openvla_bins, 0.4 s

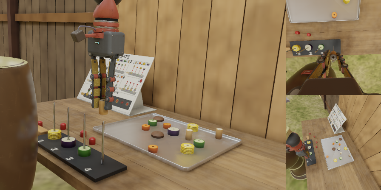R -102 16 747, -6 98 21, 72 19 -67, 23. Base. Camera 372, 5 -98 -21

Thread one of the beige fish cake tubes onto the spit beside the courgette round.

127 151 132 128 128 128 25 128 128 128
